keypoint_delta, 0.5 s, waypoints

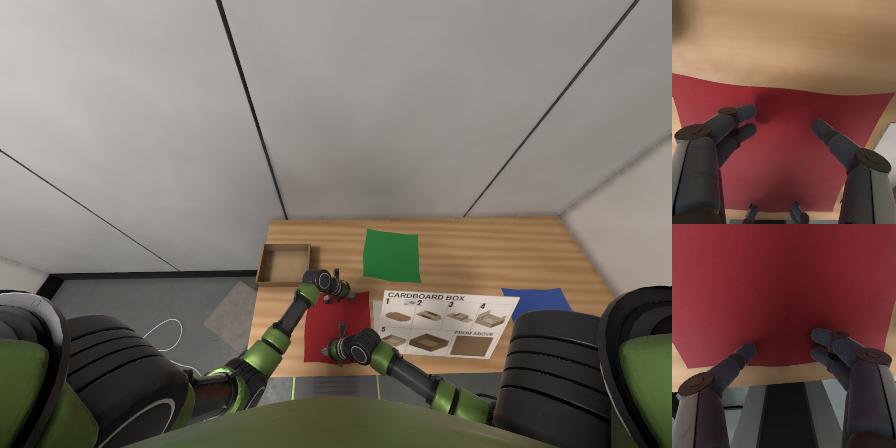R 15 949 72, 1 100 0, 100 -1 1, 60, tips 0 -40 146, 12 38 147, -12 38 147. L 13 942 264, 3 100 0, 100 -3 0, 60, tips 0 39 145, 12 -38 146, -12 -38 146. Base. Camera 971, 0 83 56, 100 0 0

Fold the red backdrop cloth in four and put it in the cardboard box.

R500500500495500500504500501t500500500i500500500m500500500 L498501501505500499496501499t500500500i500500500m500500500 B500500500
